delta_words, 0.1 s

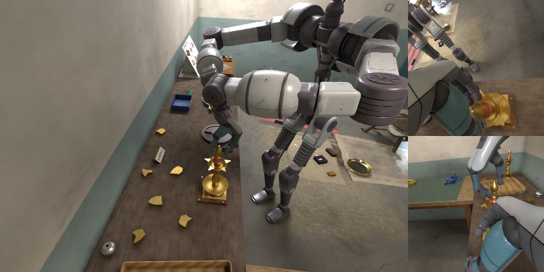R 157 616 868, 56 81 -18, -31 0 -95, 29, tips 21 24 153, 22 92 155, 9 54 93. L 86 581 672, -35 92 -15, -85 -38 -37, 37, tips 21 -28 153, 34 -85 155, 9 -85 155. Base. Camera 839, 2 61 79, 100 -4 0

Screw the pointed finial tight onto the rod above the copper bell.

R down 1 tipaway 0 close 1t500500500i500500500m500500500 L left 1 down 1 away 2 ccw 29 close 1t500498500i499499500m500499500 B500500500
